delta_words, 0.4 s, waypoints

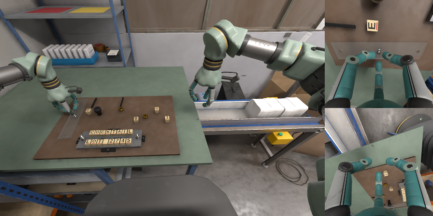R 169 361 413, 0 100 0, -72 0 -69, 38, tips 0 -27 147, 24 14 147, -23 13 147. L -454 461 444, 0 100 0, 60 0 -80, 20, tips 0 18 146, 16 -9 147, -16 -9 147. Base. Head -3 45. Camera 1425, 0 71 71, 100 0 0

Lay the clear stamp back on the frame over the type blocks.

R right 0 open 1t500500500i499500500m500500500 L down 24 near 1 close 15t500493500i492504499m508505499 B500500500
